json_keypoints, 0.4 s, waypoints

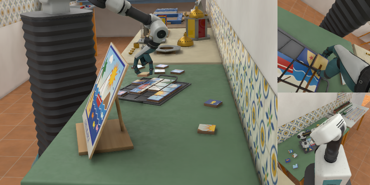R 175 -552 847, 6 -11 -99, -44 89 -13, 51, tips 16 13 124, 24 79 125, 6 79 125, -10 43 56, -22 42 51. Base. Camera -856 -2083 1341, 52 80 -31, 83 -55 -4
{"arm": {"points": [167.9, -538.7, 966.1, 190.6, -583.7, 851.5, 158.9, -520.5, 842.6], "thumb": [16.1, 12.8, 124.3], "index": [23.8, 79.1, 125.3], "middle": [6.2, 79.2, 125.4], "ring": [-9.7, 42.8, 56.0], "little": [-22.0, 42.1, 50.8]}, "base": [0.0, 0.0, 0.000]}

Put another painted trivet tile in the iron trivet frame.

{"arm": {"points": [168.8, -536.2, 946.8, 189.2, -575.4, 831.7, 163.2, -525.4, 824.1], "thumb": [17.1, 26.6, 122.5], "index": [22.8, 71.5, 125.2], "middle": [6.1, 72.9, 124.3], "ring": [-9.9, 42.6, 56.0], "little": [-21.4, 41.3, 51.4]}, "base": [0.1, 0.1, 0.000]}
